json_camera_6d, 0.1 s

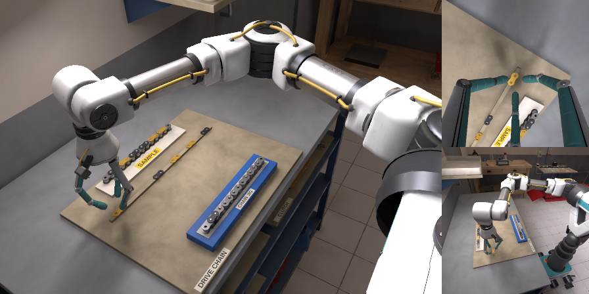R -242 123 852, 3 76 65, -84 -34 43, 33, tips 0 -23 200, 20 12 199, -20 12 199. Base. Camera 694, -3 -76 -65
{"arm": {"position": [-0.242, 0.123, 0.852], "rotation": [-0.546, 0.553, -0.629, -0.837, -0.338, 0.430], "gripper": 0.033, "thumb": [0.000, -0.023, 0.200], "index": [0.020, 0.012, 0.199], "middle": [-0.020, 0.012, 0.199]}, "base": [0.000, 0.000, 0.000]}

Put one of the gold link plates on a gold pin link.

{"arm": {"position": [-0.241, 0.127, 0.856], "rotation": [-0.547, 0.553, -0.629, -0.837, -0.339, 0.430], "gripper": 0.028, "thumb": [0.000, -0.018, 0.200], "index": [0.016, 0.010, 0.199], "middle": [-0.016, 0.010, 0.199]}, "base": [0.000, 0.000, 0.000]}
